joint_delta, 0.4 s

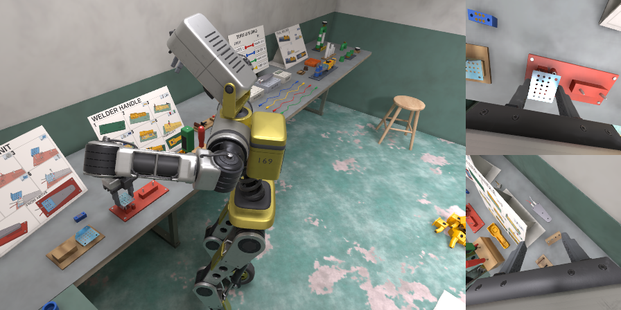R joints 96 93 -66 76 -76 96 -40, 381 -569 334, 45 24 -86, 47 -88 0, 70. L joints 104 17 -127 97 -78 57 40, 428 72 61, 0 0 -100, -52 -86 0, 49. Torso joints 433. Base. Camera -3 846 883, 4 -80 -59, -99 -9 6

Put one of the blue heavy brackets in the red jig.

L498501496503489491507495
